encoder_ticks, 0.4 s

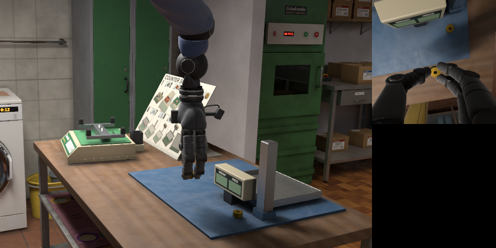R joints 97 63 -121 105 -65 -4 -120, 677 -493 126, 2 0 -100, -33 -94 0, 11, tips 0 -17 175, 15 16 178, -15 16 177. Torso joints 902. Base. Camera 44 -1461 493, 53 82 -21, 85 -53 3
3156,2761,675,3239,1305,2005,680,11,0,-17,175,15,16,178,-15,16,177,902,0,0,2048

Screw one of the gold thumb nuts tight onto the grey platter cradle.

3155,2698,677,3319,1306,1981,611,0,0,3,165,15,-2,170,-15,-1,170,902,0,0,2048
